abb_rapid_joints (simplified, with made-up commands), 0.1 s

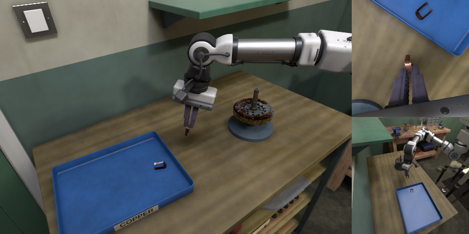R joints 44 105 -86 108 -75 80 -84, 717 124 117, 7 14 -99, 51 84 15, 7. Torso joints 562. Base. Camera 202 284 522, 79 -18 -58, -26 -97 -5
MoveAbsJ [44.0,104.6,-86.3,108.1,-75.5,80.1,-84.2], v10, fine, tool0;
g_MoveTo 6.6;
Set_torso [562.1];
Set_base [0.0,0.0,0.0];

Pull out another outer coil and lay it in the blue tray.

MoveAbsJ [39.7,102.5,-87.3,108.8,-79.6,74.2,-79.1], v400, fine, tool0;
g_MoveTo 0.0;
